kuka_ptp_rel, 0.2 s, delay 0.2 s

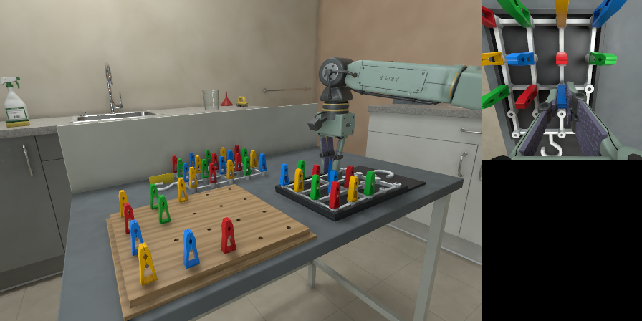R joints 53 99 -82 86 -82 99 -79, 781 -96 63, 1 0 -100, 92 39 1, 12. Torso joints 546. Camera 146 228 281, 96 -11 -27, -13 -99 -4

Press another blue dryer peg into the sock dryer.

PTP_REL {A1 -0.02, A2 0.43, A3 0.41, A4 -0.21, A5 0.35, A6 0.42, A7 -0.06}
GRIP(7.3)
